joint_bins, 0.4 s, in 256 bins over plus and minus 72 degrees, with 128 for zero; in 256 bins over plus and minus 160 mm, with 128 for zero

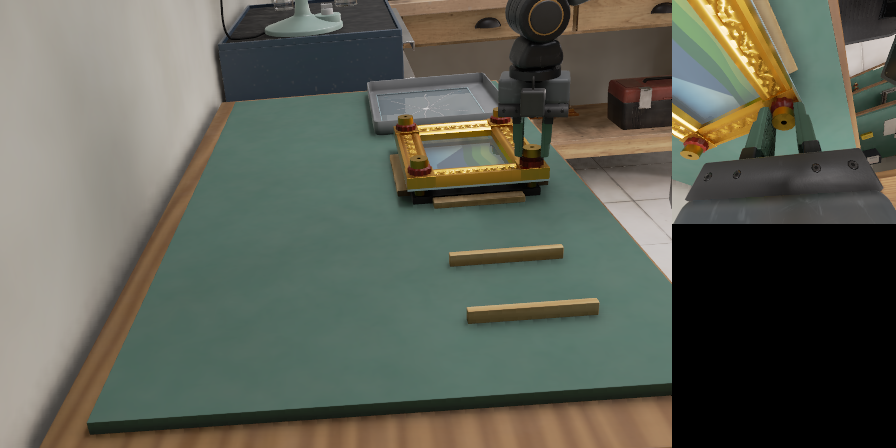R joints -22 9 120 0 52 -69, 404 135 90, 0 0 -100, -100 -1 0, 26. Torso joints 431. Base. Camera 359 1165 448, 30 -86 -42, -95 -29 -8

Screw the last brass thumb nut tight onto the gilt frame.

128 128 128 128 128 219 0 128 128 128 128
